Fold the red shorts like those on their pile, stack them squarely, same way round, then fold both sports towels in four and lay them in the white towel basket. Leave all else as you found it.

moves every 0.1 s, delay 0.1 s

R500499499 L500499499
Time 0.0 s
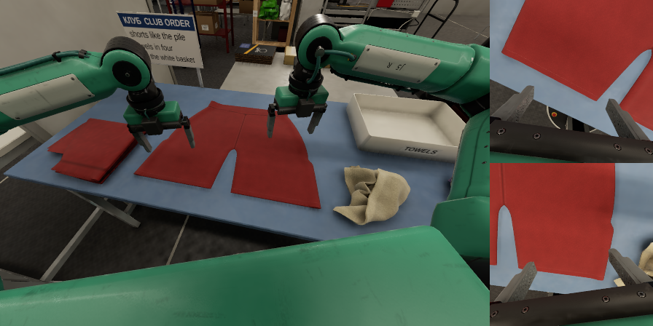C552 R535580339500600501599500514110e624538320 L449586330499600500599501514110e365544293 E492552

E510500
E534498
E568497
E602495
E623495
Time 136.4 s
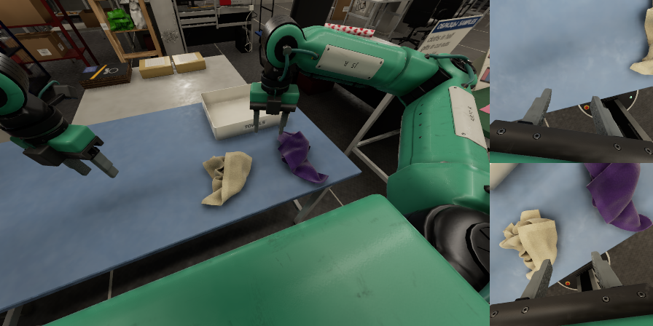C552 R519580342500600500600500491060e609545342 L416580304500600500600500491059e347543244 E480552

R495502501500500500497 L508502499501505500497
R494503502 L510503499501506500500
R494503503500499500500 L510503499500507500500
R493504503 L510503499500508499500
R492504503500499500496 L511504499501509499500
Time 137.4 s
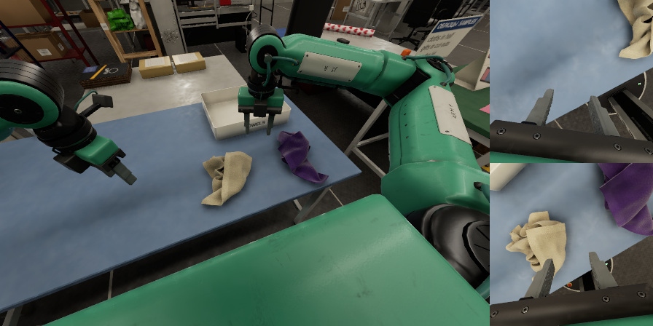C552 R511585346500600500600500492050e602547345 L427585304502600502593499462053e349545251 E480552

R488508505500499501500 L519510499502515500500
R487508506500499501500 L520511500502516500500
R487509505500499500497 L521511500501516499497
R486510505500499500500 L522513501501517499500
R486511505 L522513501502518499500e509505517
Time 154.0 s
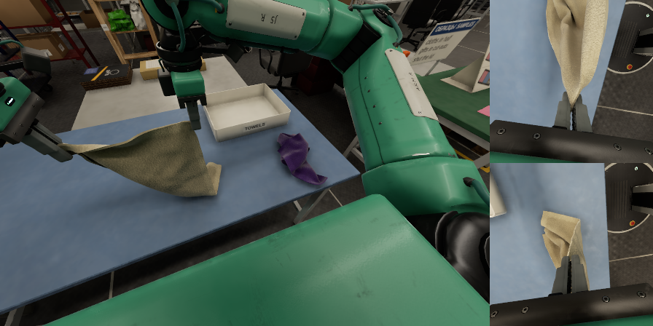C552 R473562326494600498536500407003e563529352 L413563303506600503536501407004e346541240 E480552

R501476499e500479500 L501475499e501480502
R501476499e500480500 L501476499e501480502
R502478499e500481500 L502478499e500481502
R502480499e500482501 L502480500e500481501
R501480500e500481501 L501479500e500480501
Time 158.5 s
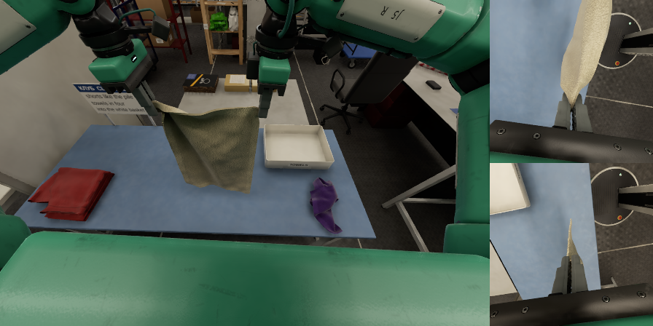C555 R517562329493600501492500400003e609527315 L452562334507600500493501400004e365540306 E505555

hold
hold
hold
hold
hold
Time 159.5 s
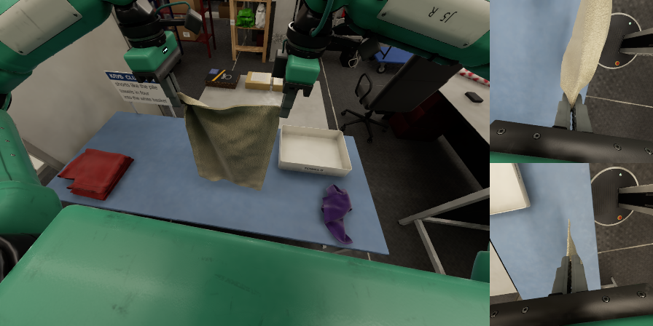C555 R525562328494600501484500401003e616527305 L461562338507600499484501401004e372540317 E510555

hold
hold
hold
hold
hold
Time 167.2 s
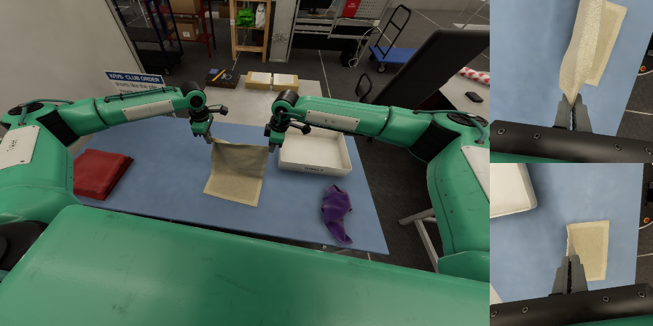C555 R530633359493600500484499401003e612565311 L464633370507600498484500401004e379569323 E510555

R502509509 L502508509
R502508509 L502508509
R503508509 L502508508
R502506508 L502507508
R502506507 L502506507e507499505
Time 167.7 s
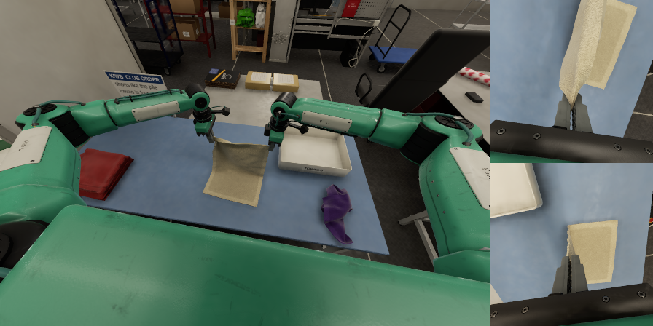C555 R531638364493600501484499401003e610568312 L465638375507600498484500401004e383571325 E510555

R502506506 L502505507e507499505
R502506506 L502505507e508503505
R502506506 L502505505
L501503503
R501500500
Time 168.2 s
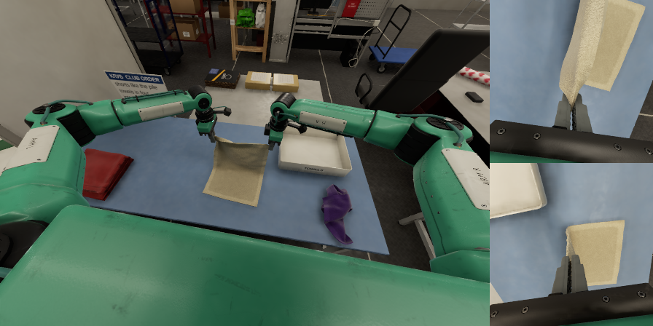C555 R532641368493600501484499401003e608570312 L466641379507600498484500401004e385572327 E510555

hold
hold
hold
hold
hold
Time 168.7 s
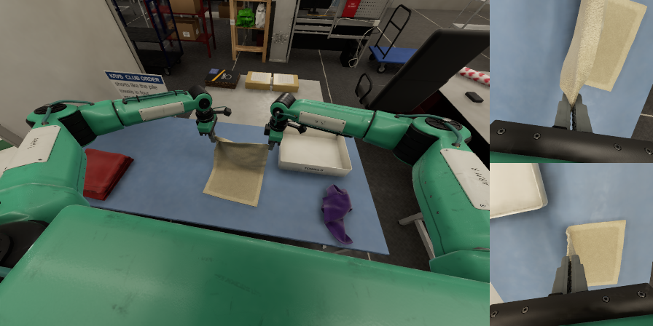C555 R532642369493600501484500401003e607570312 L466642380507600499484500401004e386572327 E510555

hold
hold
hold
hold
hold
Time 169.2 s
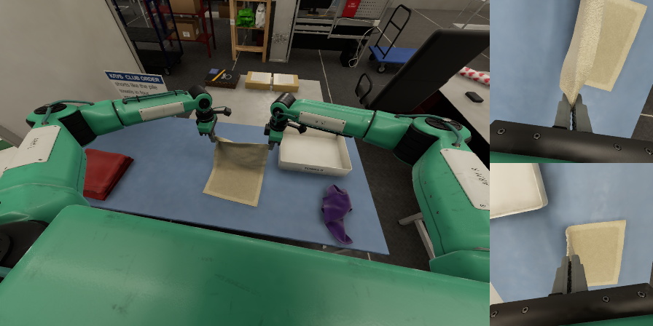C555 R532642369493600501484500401003e607570312 L466642380507600499484500401004e386572327 E510555

hold
hold
R501501503 L502502504
R501502506500501501500 L502505510500501500500
R501503508 L503507512
R501503508501501500500 L503507512
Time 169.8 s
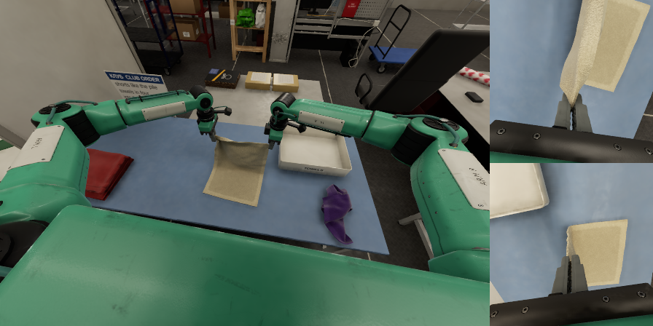C555 R532643371493600500483499401003e607571313 L466643383507600498483499401004e387573328 E510555

R501503507501501500500 L502507511501501500500
R501503506 L502507511
R501504505500502500500 L502508510
R501504505 L502508510500501500500
R501505505500502500500 L502509509
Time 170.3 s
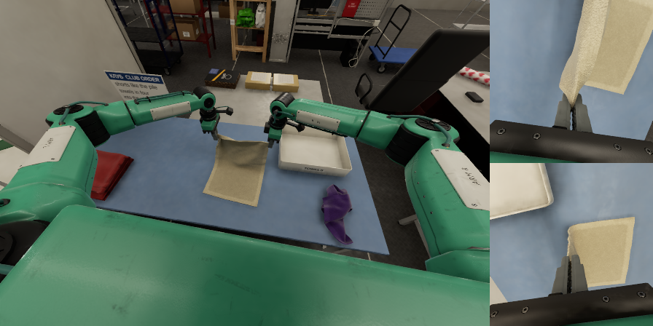C555 R532645375493600501481500402003e604572313 L467648389507600499482500402004e392575330 E510555

R501506504 L502509509500502501500
R501506503501502500500 L501510507
R500506502501502500500 L501509506501502500500
R500507501501502500500 L501510503501502500500
R500508499501502500500 L500510501501502500500
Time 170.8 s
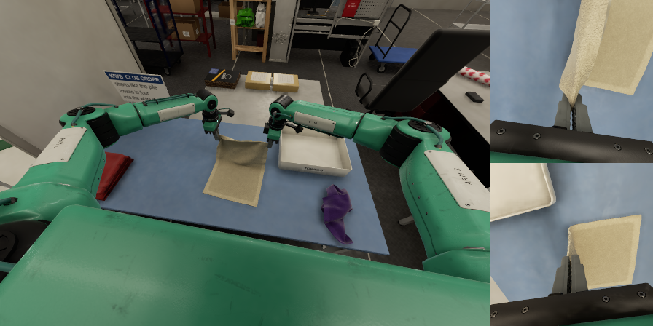C555 R532649377493600502479500402003e602574314 L468654394507600498478500402004e396578332 E510555

R500509496504503499500 L499510497504501499500
R499509492506503499500 L498509493507501499500
R498510487508503499500e506501497 L497509488508502498500e487502492
R496510483508502498500 L497509484508502498500
R496512481507502498500 L496510483507501498500
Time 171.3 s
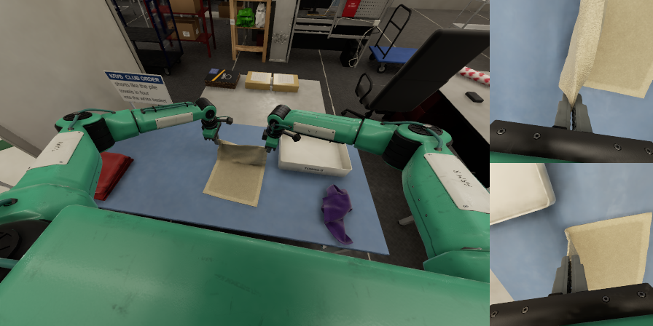C555 R531654374495599511474510404003e604575313 L467660391509599507476509403004e393580329 E510555

R496514481505502499500 L496512483506500498500
R496515481505501499500 L496512483505500498500
R496516479505500499500 L496513482505500499500
R495515478504500499500 L496512481504500499500
R495517477504501499500 L495513480504500499500
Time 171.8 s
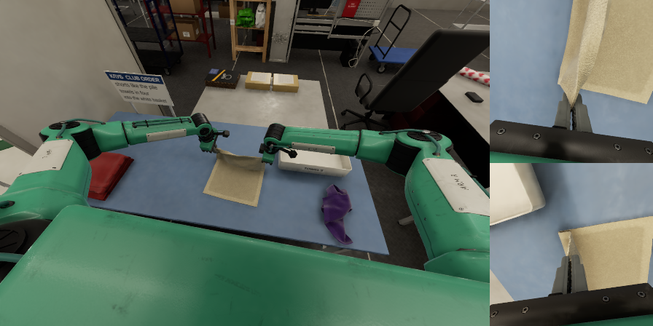C555 R528662364498598521473520406003e607578311 L464667382512598517476520405004e384583323 E510555

R495517477504501498500 L496514481505500499500
R496517478505500498500 L495514481505499499500
R496517478504500499500 L496513481504499499500
R496517478504500499500 L496513481504500499500
R495516479504501499500 L496513482504500499500
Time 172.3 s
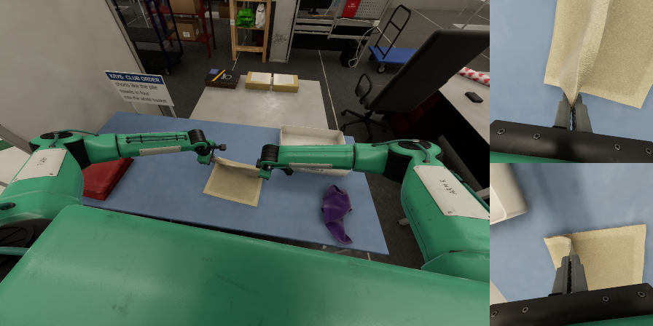C555 R525672353500596528473527408003e607585309 L462674373514596524477527406004e378586317 E510555

R495515481504501499500 L496513483504500499500
R496514482504500499500 L496511484504500499500e495504493
R496514483503500499500 L496511485504500499500
R496512484503500500500 L497510485503500500500
R497511484503500500500 L497510486503500500500
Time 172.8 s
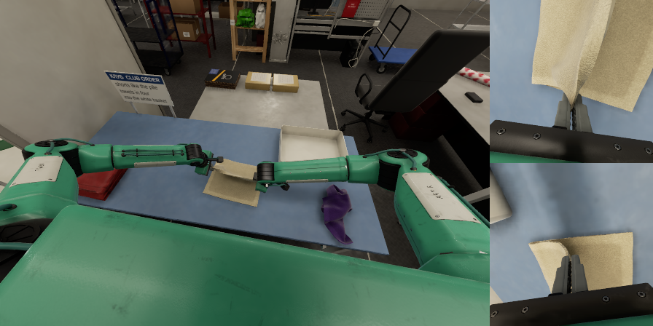C555 R523680344502594534473533410003e605591307 L459681365515594530477533408004e374589312 E510555

R498510485503500499500 L497508487503499499500
R497510487503500499500 L497508488503499499500
R497509488 L498507489
R498508489502501500500 L498507490502500500500
R498508489502501499500 L499506491502500500500
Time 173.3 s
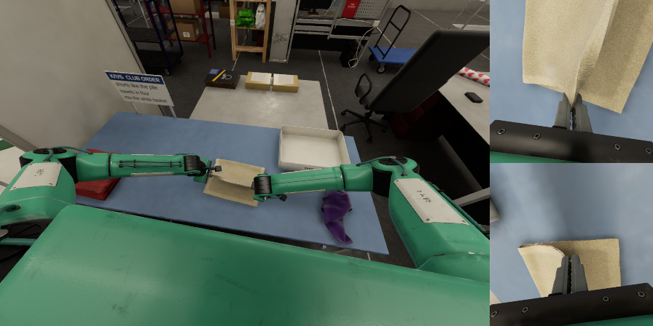C555 R521685338503593538473537411003e604597305 L458686359516593534479537410004e372592308 E510555

R498507490502500499500 L499506490502500499500
R498506491502500500500 L498505491502500499500
R498506491502500500500 L498505492502500500500
R499506492 L499504493502500500500
R499505493502500499500 L499504493502500500500
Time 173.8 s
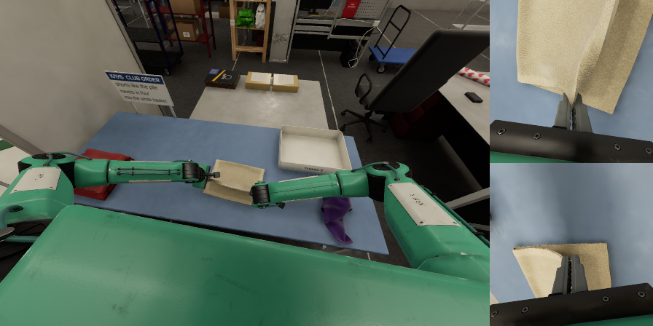C555 R520689333504591541473540413003e602601304 L457690355517591537479540411004e371594305 E510555

R499505493 L498504494
R499504493502500500500 L499503494501500500500
R500502496 L500501496
L501500498501500500500
R501499499 L501499499
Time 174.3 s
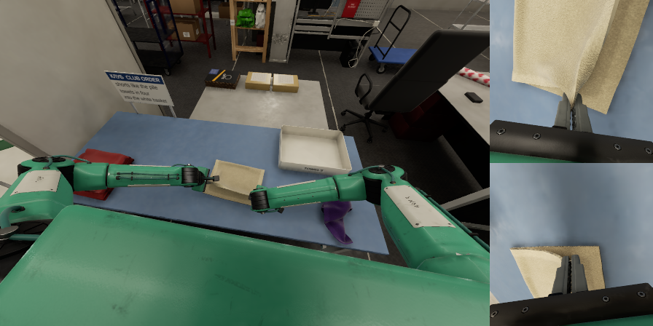C555 R519691331504590543473542413003e601604303 L456691353517591539479542412004e370595304 E510555

hold
hold
hold
L500499498
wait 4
R500501498 L500500498
R500503496 L499502496
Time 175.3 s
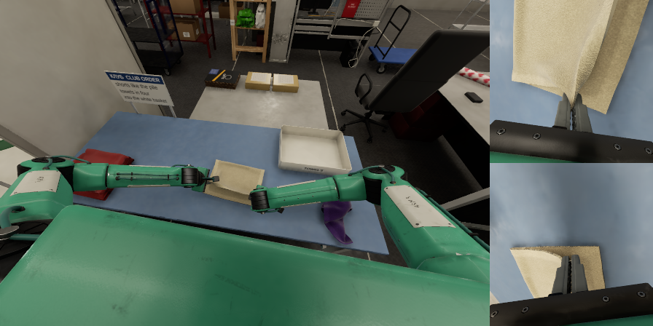C555 R519691331504590543473542413003e601604303 L456692353517591539479542412004e370595303 E510555

R500504495e496501502 L499504494
R499505494 L498505493
R498506493500500499500 L498506492
R499508492 L498507492501500499500
R499507492 L498507492
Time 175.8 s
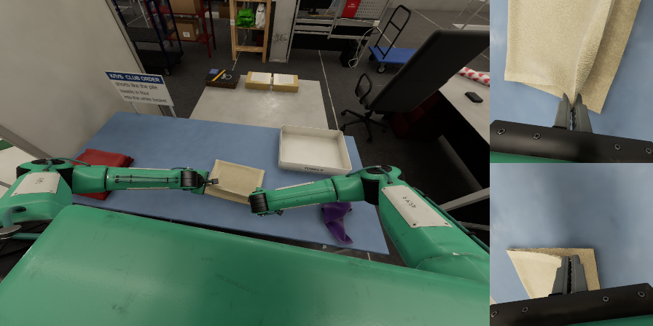C555 R518694329505590543473542413003e599605303 L455694350517591539479542412004e369596302 E510555

R499506492 L497506492
R499504494 L498504494
R499503496 L499503495
R500502498
hold
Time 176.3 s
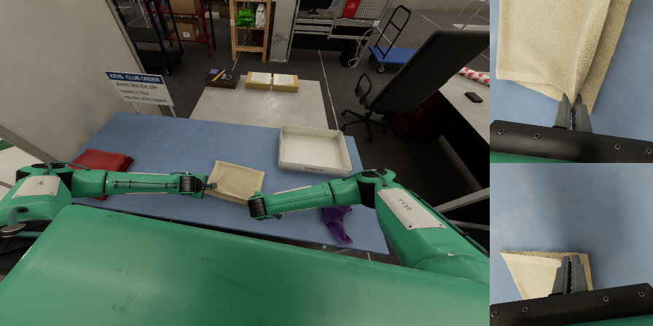C555 R517697326505590543474542413003e598607302 L453697347518590539479543412004e368597300 E510555

hold
hold
hold
R501498500498500501510 L500498500498500501510
R502497501496500501523 L499497501496500501522
R502496502495500501500 L499497501496500501500
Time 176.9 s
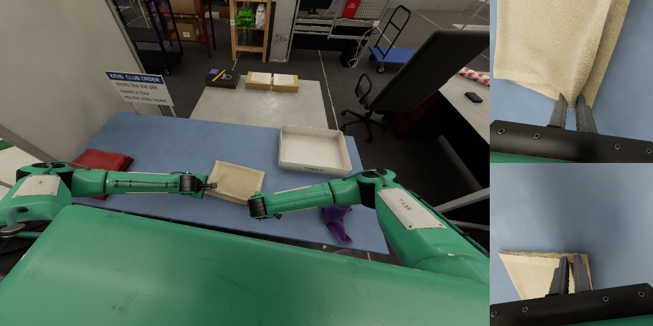C555 R518697326505591541473540413019e598607302 L453697347517591538479541411023e369597300 E510555

R501497501495500502513 L499497500496500502512
R501497499496500502500 L499497498495501502500e504493509
R501498498496500502506 L499497498495501501507
R500498497495499501500 L499497497496500501500
R500498496495499501500 L499498495496500502500
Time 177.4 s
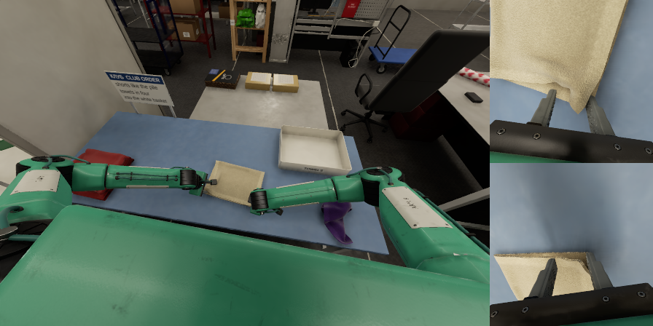C555 R518697326502594533472532409045e600605302 L452696347515594530478532408045e369594303 E510555

R499497493496500501500 L497498492496500502500
R498498490496500501500 L496498489496501501500
R497499487496500501500 L494498485496501501500
R497499485496500501500 L493498484496500501500
R498498484496500501500 L493498484496500501500
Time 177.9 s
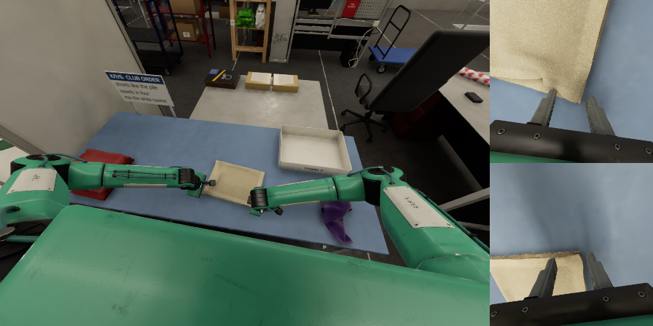C555 R516696322500597525473524407045e600605302 L450696342513597523476525406045e368592303 E510555

R499497485496499501500 L494498484496500501500
R501497487497499501500 L494496485496500501500
R502495488497500501500 L494494487497500501500
R502493487497500501500 L494492487497500501500
R501490488497500501500 L494491487497501501500
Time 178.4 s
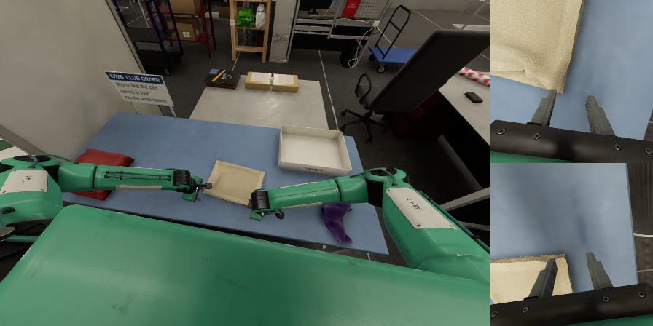C555 R516694315498598519473518405045e602605301 L446694335511598516476519405045e365590301 E510555

R502489490498500501500 L493489489497501501500
R502488491497500501500 L493488491497500501500
R502488493496500501500 L492487493497500501500
R502486495496499501500e505489505 L492486495496500501500
R504484496496499501500 L492485496496500501500
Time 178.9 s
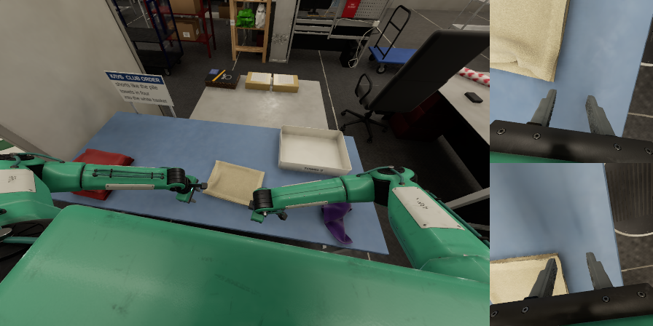C555 R517689311497599513473512405045e605603301 L442689331510599510475513404045e361585298 E510555

R506483497495500502500 L491482497495500501500
R509481498495500502500 L491480496495501501500
R510480498495500501500 L491479497495501502500
R511478499495500501500 L492478498495500502500e495486499
R511478499496499501500 L492478499496500501500e495486498
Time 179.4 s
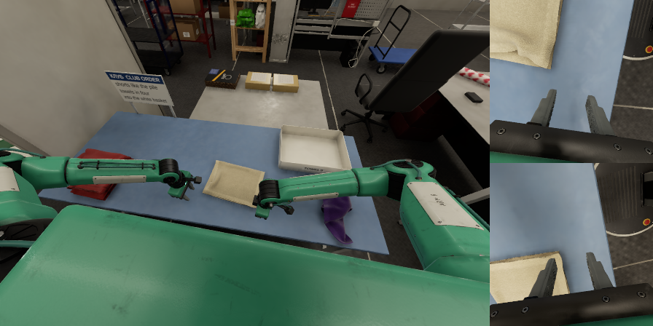C555 R520679310494600505473503404045e610596302 L437679330507600502474503404045e358579296 E510555

R508486499497499501500 L494485499497500501500
R503494499
hold
hold
hold
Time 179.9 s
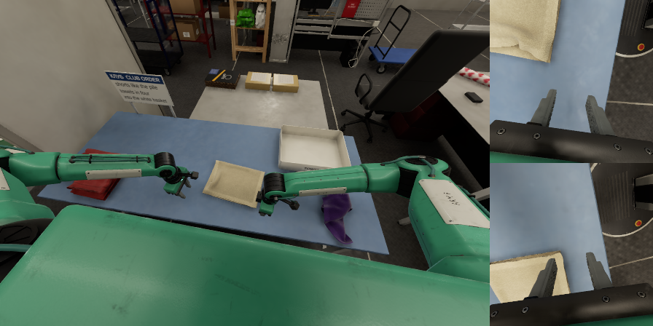C555 R523674311493600501474499403045e614592302 L435674330506600498474500403045e356575295 E510555

hold
R501500498
R501501498
L501499499
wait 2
R500499499500498500503 L503499503500498500503
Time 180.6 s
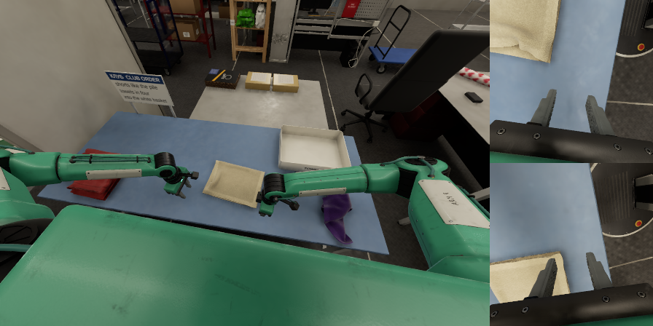C555 R523675310493600501474499403045e614592302 L435674330506600498474500403045e356575295 E510555

R499499499500496499506 L506499507500495501505
R499499499500494499500 L507499510500494501500
R498499500501493499500 L508499510501494501503
R498499500501493499500 L508499511501493501500
R497499500500493499505 L509499511500492501503
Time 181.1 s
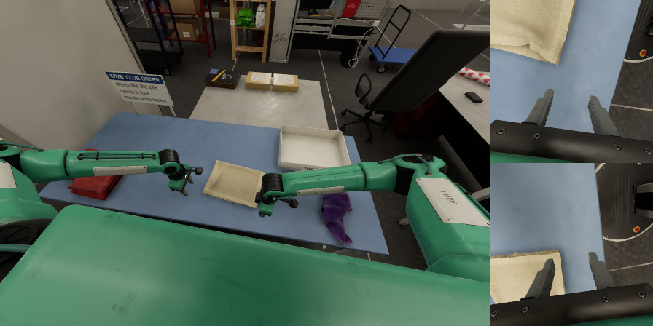C555 R522674310495600501483500402051e613591303 L437674334505600499483500402053e359577298 E510555

R497499500500491499500 L510499512500491501500
R496499500500490499503 L511499513500491501500
R495499501500490499500 L514499515500490502500
R494499502500489498503 L515499517500489502505
R493499502501488498500 L517499517500488502500
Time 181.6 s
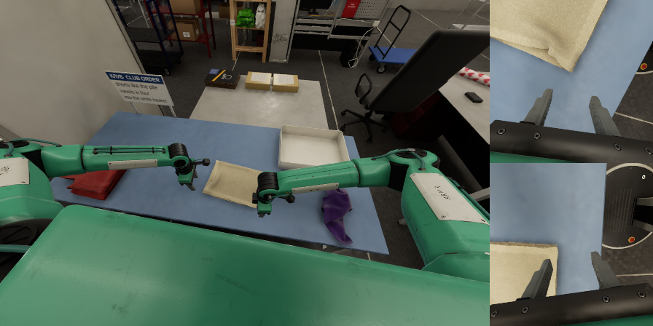C555 R519674311497600500499500400062e609590306 L443674342503600499500499400061e364580304 E510555

R491499502501487498500 L518499518501487502503
R490500503501486498500e483492511 L520499520501486502500e521507520
R488500504500484498505 L523499521500484502503
R485500507501483498500 L527500522499483501500
R482502509501482498503 L530502522499482501503
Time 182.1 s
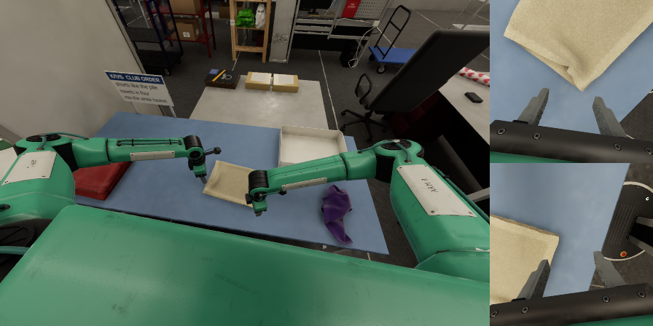C555 R514675314501600501525500403067e600587311 L454675353499600500526500403067e374585314 E510555

R479503510501481498500 L533503524500481501500
R476504512502480498503 L535505524500480501500
R475505514502480498500 L536506523500480501500
R475506515501481498503 L534506522499481501505
R476507515501481499500 L532506520499481501500e538510517
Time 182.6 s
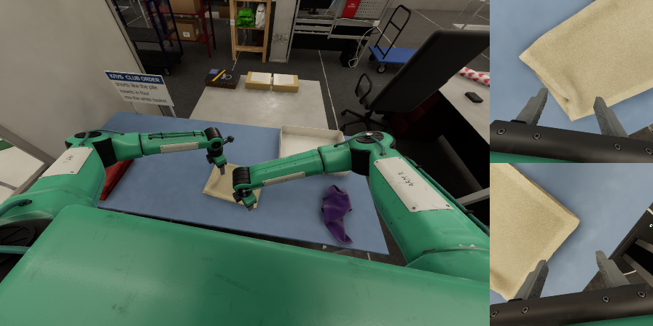C555 R501677320504600504557500418076e585585317 L471678365498600498558499418075e391592324 E510555

R478507514502481499500 L528507517500481502503
R481507512502482499500 L524507513500482501500
R483507511502484499504 L521507510500484501500
R486508510502486499500 L516507509500486501500
R488508509503487499500 L514508508500487500500
